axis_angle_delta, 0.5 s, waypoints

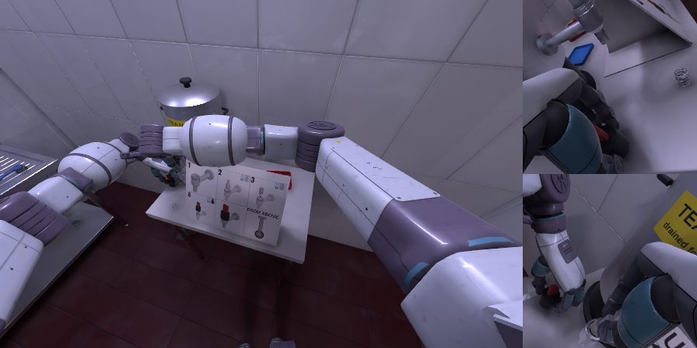R 698 270 211, 7 3 -100, 99 10 7, 0, tips 21 41 153, 25 68 155, 9 56 79. L 773 376 37, 0 1 -100, 6 100 1, 32, tips 20 -31 153, 34 -84 154, 9 -84 154. Base. Camera 141 -10 721, 67 -8 -74, -12 -99 0

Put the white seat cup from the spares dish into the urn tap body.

right position: 0.0 0.0 -1.1; gripper: 0.0; thumb: 0.2 1.0 -0.3; index: 0.2 -1.0 -0.3; middle: 0.0 0.0 0.0
left gripper: 1.7; thumb: 0.2 -2.0 -0.5; index: -0.2 1.2 -0.3; middle: 0.0 1.0 -0.4
